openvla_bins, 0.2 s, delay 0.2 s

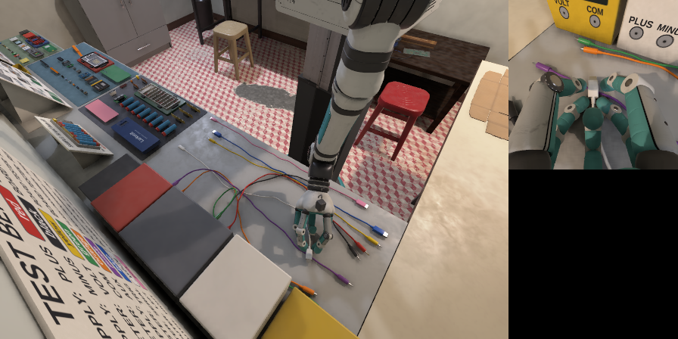R 154 207 653, -15 99 -5, -46 -3 89, 26, tips 0 -29 146, 28 -9 147, 7 11 147, 12 -17 93, -13 -4 147. Base. Camera 669, -3 -60 -80

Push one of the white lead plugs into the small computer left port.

128 124 124 128 128 128 43 128 128 128 128 128 128 128 128 128 128 128 128 128 128 128 128 128 128
